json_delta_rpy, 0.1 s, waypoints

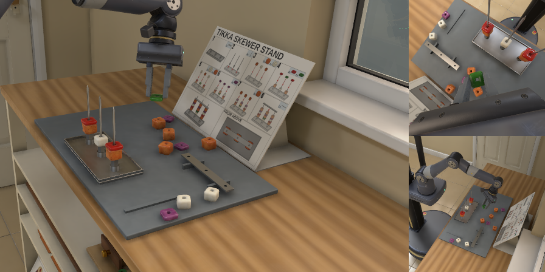R 613 -39 161, -25 -32 -91, -79 61 0, 31. Base. Camera 56 -1072 585, 51 75 -42, 84 -54 6

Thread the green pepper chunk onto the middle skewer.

{"arm": {"position": {"x": -74.8, "y": 0.4, "z": 52.8}, "rotation": {"roll": -0.1, "pitch": 0.4, "yaw": -25.7}, "grip": 0.26}, "base": {"forward": 0.3, "left": -0.5, "turn_left": 0.0}}
